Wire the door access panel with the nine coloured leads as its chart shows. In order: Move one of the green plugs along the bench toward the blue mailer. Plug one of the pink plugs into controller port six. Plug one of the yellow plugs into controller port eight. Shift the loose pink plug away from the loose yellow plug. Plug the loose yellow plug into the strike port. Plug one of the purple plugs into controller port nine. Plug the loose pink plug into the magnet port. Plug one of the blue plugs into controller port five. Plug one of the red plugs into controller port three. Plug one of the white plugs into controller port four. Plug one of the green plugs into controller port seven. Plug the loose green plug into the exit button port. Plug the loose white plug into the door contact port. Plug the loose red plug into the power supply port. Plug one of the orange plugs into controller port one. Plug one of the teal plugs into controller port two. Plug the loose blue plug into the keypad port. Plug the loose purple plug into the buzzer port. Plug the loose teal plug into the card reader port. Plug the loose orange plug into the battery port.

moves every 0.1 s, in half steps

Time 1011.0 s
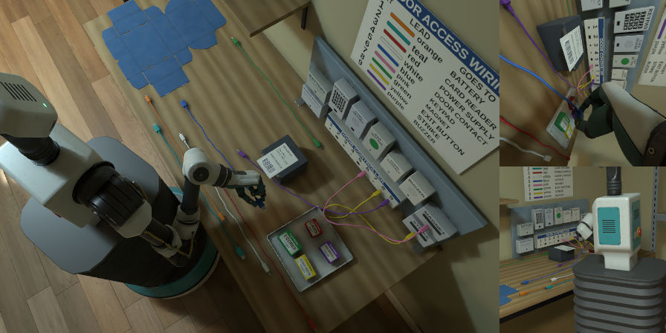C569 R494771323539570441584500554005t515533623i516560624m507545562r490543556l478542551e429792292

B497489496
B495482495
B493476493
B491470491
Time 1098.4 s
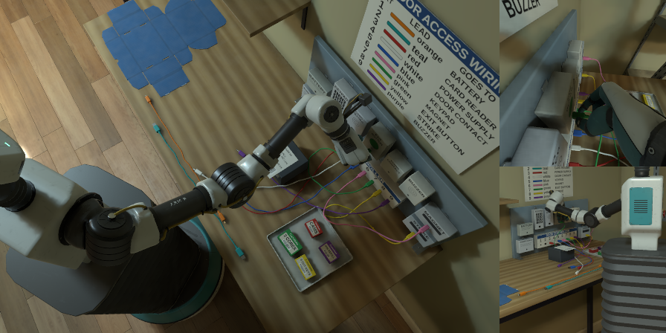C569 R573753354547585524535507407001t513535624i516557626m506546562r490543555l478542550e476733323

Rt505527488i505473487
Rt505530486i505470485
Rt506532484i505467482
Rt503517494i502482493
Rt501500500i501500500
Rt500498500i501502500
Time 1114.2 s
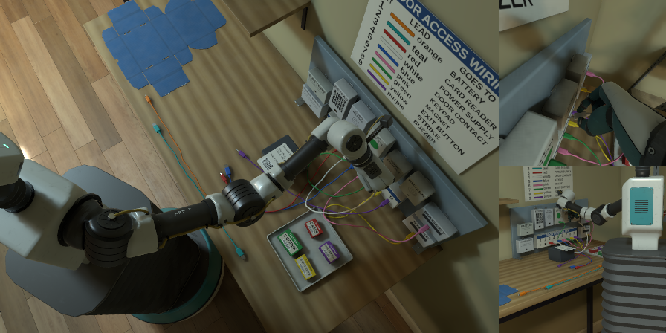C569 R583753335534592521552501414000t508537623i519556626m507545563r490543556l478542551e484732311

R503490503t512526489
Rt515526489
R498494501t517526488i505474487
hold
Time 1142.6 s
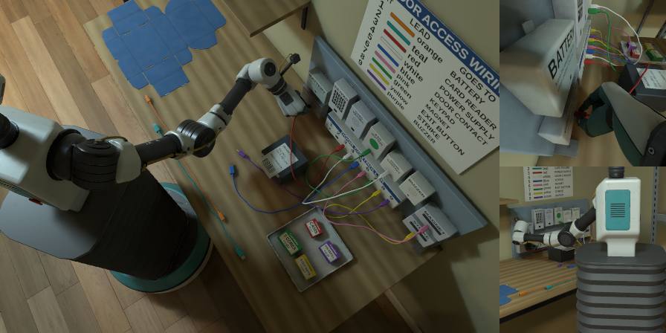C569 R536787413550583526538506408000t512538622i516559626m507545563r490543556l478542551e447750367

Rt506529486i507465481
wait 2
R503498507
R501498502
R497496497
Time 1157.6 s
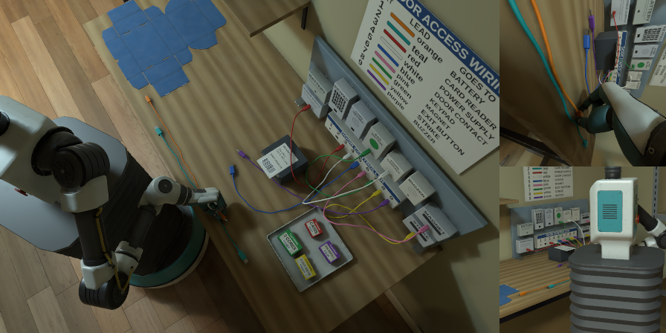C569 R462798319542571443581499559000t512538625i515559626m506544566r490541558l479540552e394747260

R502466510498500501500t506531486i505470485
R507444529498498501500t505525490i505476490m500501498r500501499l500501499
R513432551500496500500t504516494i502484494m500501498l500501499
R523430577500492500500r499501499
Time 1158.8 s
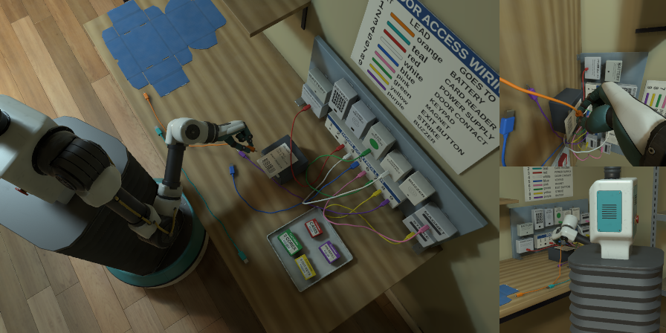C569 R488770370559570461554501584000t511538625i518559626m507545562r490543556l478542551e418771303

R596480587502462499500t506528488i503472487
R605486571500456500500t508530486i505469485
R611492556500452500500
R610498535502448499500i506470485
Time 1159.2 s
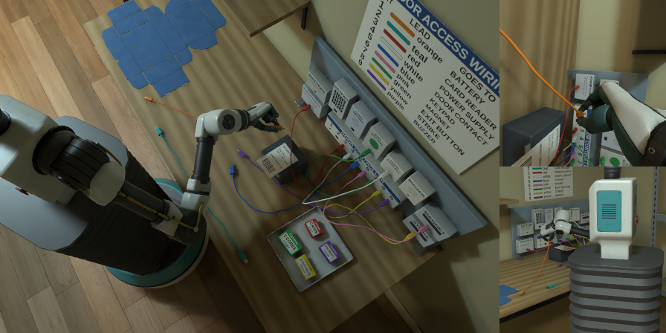C569 R510768385568570480527501596000t510539624i516559626m507545562r490543556l478542551e441759302

R603504516503446501500
R589510502498446501500
R580512497494448500500
R569516495491454499500
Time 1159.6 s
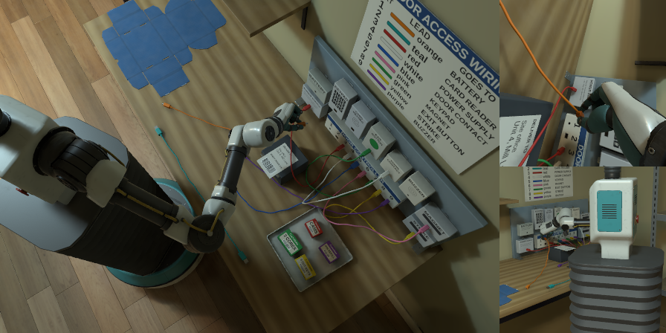C569 R529771386571570504491504599000t510538624i516559626m507545562r490543556l478542551e457736292

R556514495489460498500
R545516495486464497500
R539516496483464496500
R533518496483466496500t508523492i504478491
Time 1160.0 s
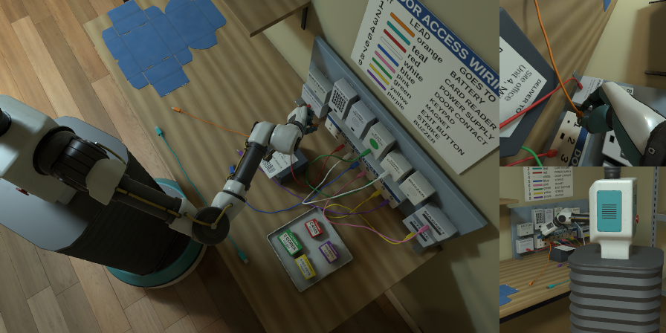C569 R539774386570570515466514593000t510538624i516559626m507545562r490543556l478542551e461734297

R528516496484468493500t509525490i505475489
R524514495486472492500t508523491i504477491
R520510497489476494500t507516495i503484495
R512506498492484497500
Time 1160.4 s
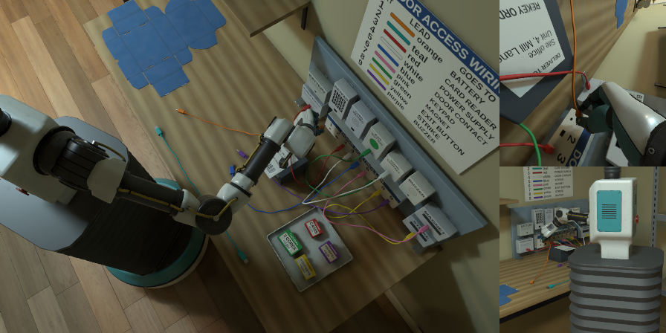C569 R544778385570568522451524584000t513538625i517560627m507545562r490543556l478542551e462736305

R506502500495490498500t505516494
R502500499495494498500t503516495
hold
hold
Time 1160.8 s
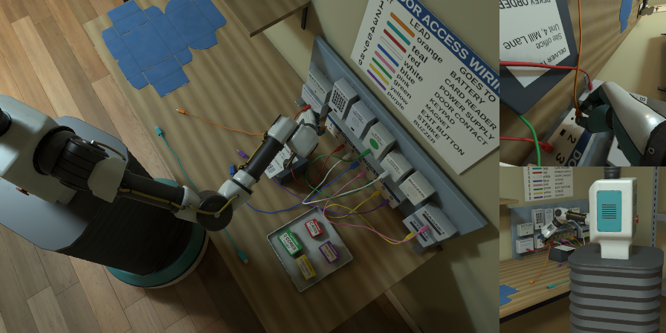C569 R545778385570568522448526581000t514538625i517560627m507545562r490543556l478542551e462737308

hold
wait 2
R496494495
hold
hold
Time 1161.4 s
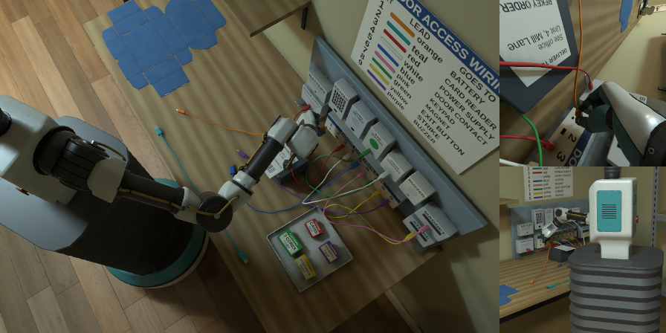C569 R545778385570568522448527581000t514538625i517560627m507545562r490543556l478542551e462736307

Rt502516494
hold
hold
R497496499
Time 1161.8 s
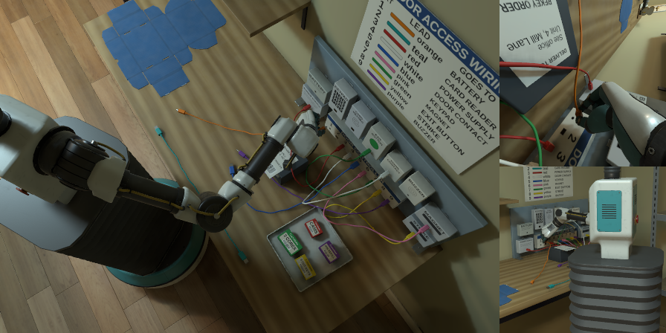C569 R545778385570568522448526581000t513538625i517560627m507545562r490543556l478542551e462736307

hold
hold
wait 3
R502506499498502505500
R505514502495502510500
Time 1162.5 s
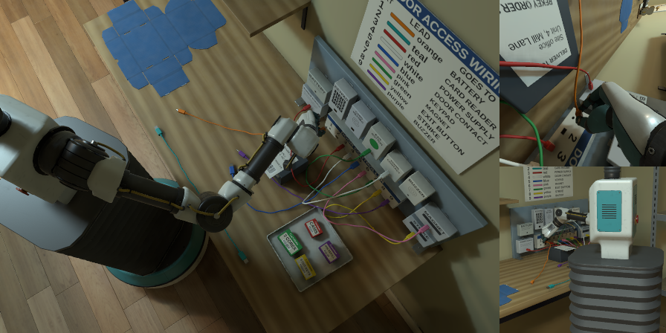C569 R545779384569569522448526581000t513538625i517560627m507545562r490543556l478542551e462737308

R506518504494502511500
R504514505493502509500
R503510503495502508500t502515495i502482493
R503506503496502506500
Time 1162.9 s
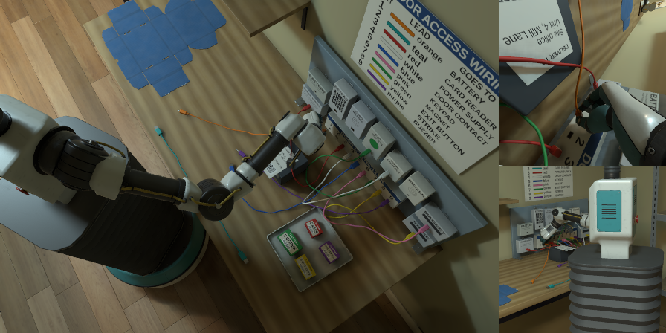C569 R546783385564575518447526581000t513538625i517560627m507545562r490543556l478542551e463739317

R503502503497502503500
R502500506
R504498505498500501500
R507496506
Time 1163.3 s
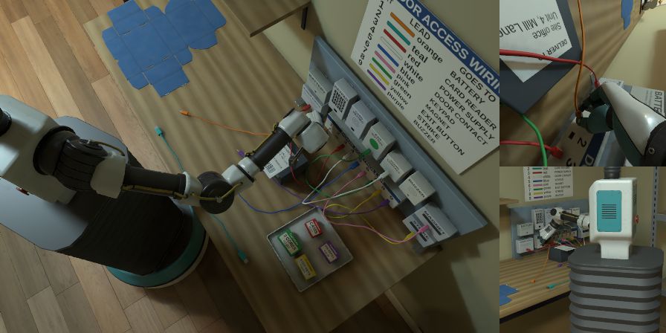C569 R548784386563576516447526581000t512537625i517559626m507545562r490543556l478542551e463739322

R506496504
R503496503
R501500502504500494500
R500502500506500489500t503519493i502481493
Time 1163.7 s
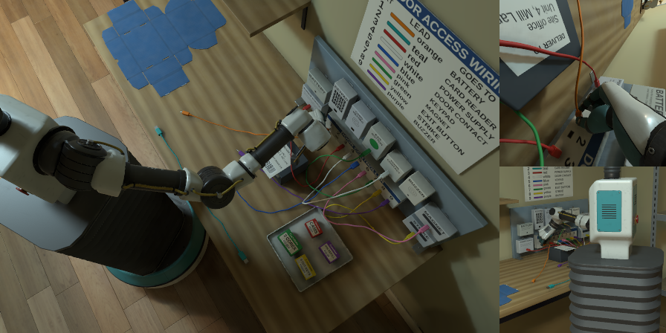C569 R549784387563576517448526581000t513537625i517559626m507545562r490543556l478542551e463739324

R500504500505500492500t503522491i502479491
R503504503t504525490i503476489
Rt504527489i504473488
Rt505530487i506471486
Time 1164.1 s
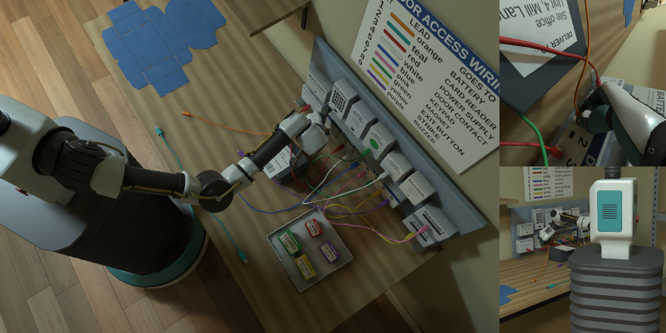C569 R549785387566573518448526582000t513537625i516559626m507545562r490543556l478542551e462740322

Rt505531486i506470485
hold
hold
R505498507499498498500t506537482i507465481
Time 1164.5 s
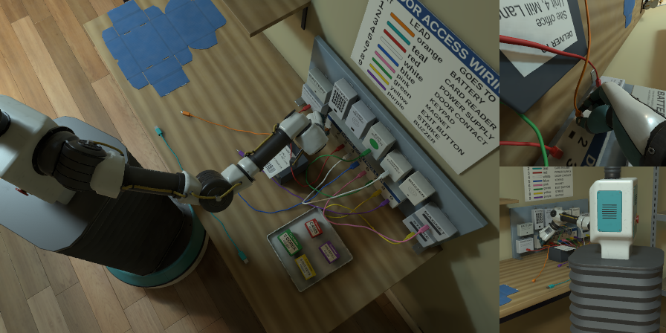C569 R549785387566573518448526582000t513538625i516559626m507545562r490543556l478542551e462740322

R507498508499496498500t506538481i507464480
R511498511497496499500t506538480
R513498512495494498500
R516498513495494498500i507463479
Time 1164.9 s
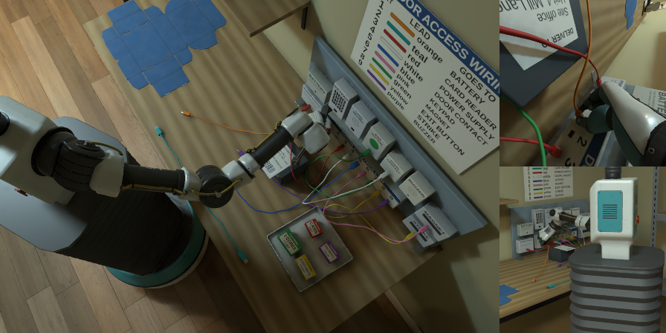C569 R550785387565573518446528579000t513538625i516559626m507545562r490543556l478542551e463739326

R518498512497494497500t507538480
hold
R513498510499498498500
hold
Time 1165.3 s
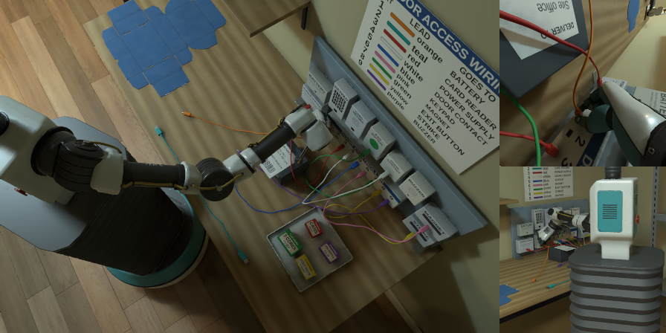C569 R551785388565574519444530577000t516538625i516559626m507545562r490543556l478542551e464737330

hold
R506496504
R499496503
R496496500
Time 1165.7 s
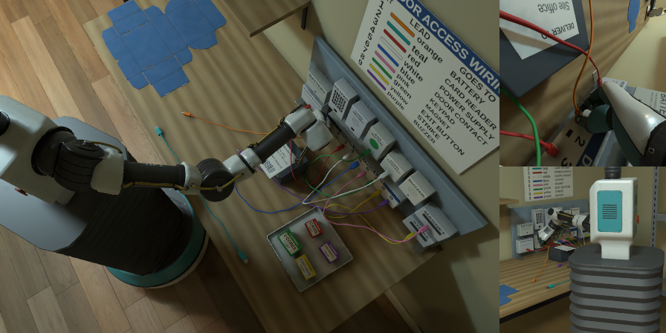C569 R551785388565574519444530577000t516538625i516559626m507545562r490543556l478542551e463738329

R490496497
hold
Rt505535483i507465482
Rt505536482i507464481
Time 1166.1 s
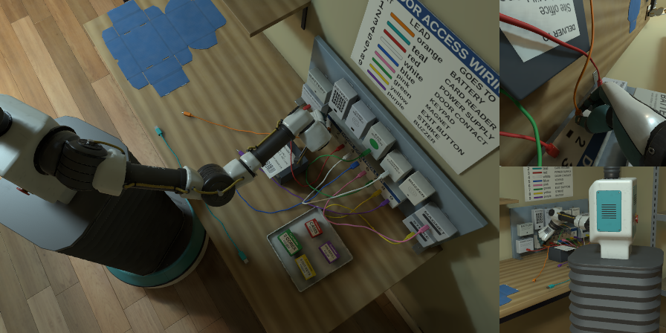C569 R551785388566573519444530577000t514538625i516559626m507545562r490543556l478542551e463739326

Rt504530487i505471486r500501499
Rt504523491i504477491l500500499
Rt502512496i502488496
Rt499500500i499500500r500499500l500500501
Rt499498500i497502500l500500501
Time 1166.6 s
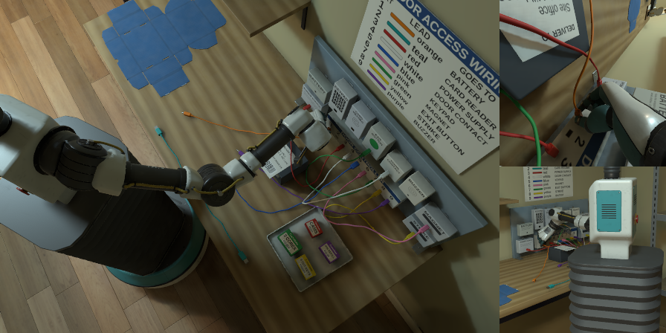C569 R551785388566573519444530577001t515537625i517560627m507545562r490543555l478542550e463739326

Rt500496500i499504500
Rt501493499i499506499m500500502r500499502l500500501
Rt501493499i499504499m500497504r500499503l501498505
Rt500496499i499500499m500500506r500498507l501499504
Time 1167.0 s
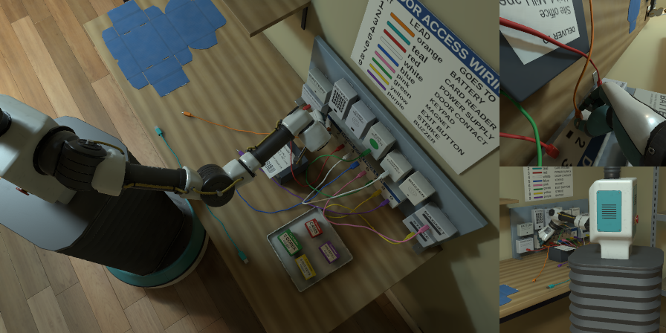C569 R550785388565573519444530577009t515530625i516565626m507544564r490542557l478541552e463739326

Rt500499500m500498505r500499506l501498506
R492488497t500501500m500500507
R483476496501502502500r500500502
R473460491504506500500m500501504r500500502l501500502
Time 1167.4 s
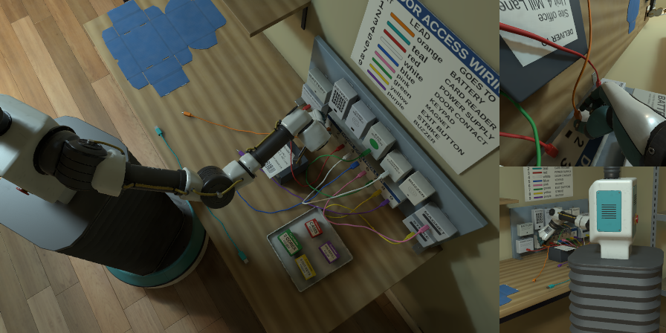C569 R549784387565573519444530577009t515530624i515564625m507543572r490540563l478539558e463739324

R464450490509514501500r500500502
R460446490513522501500t500497500i500503500m499500502r500500502
R458452492519532504500
R457460495523536504500i500502500
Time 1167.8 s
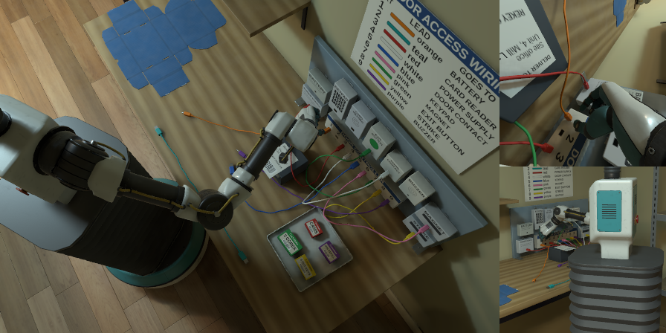C569 R542774385567573515456522587012t515528624i515566625m506543574r490540566l479539560e463736306

R461470498522536502500
R465476498522534500500
R466480500519534499500
R463482499515534499500
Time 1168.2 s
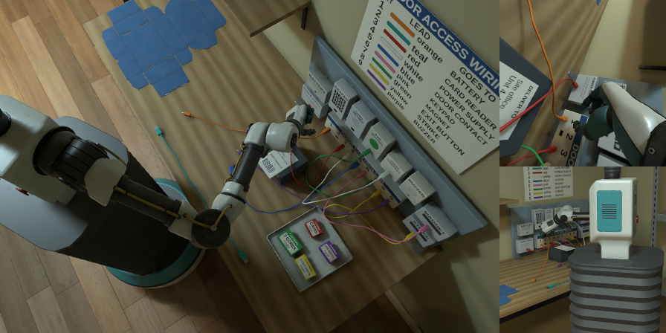C569 R535770385570571509479509597013t515527624i515566625m506543575r490540566l479539560e462728293

R460484501512534498500
R451486500512540498500
R438486496509548496500
R430486491506556498500
